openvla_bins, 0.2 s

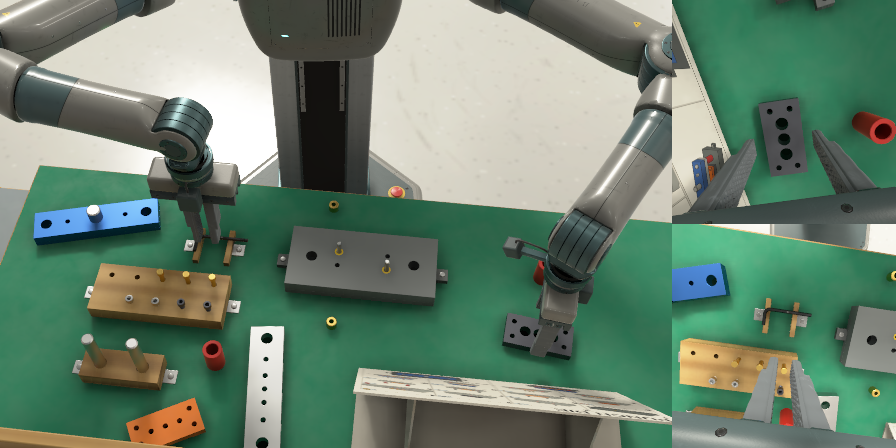R -212 15 1352, 0 56 83, 99 9 -7, 17. L 340 169 1361, 0 56 83, 24 -80 54, 76. Base. Camera 2117, 0 -56 -83

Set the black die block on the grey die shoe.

128 128 128 128 128 128 35 128 135 138 128 128 128 152 128 128 128
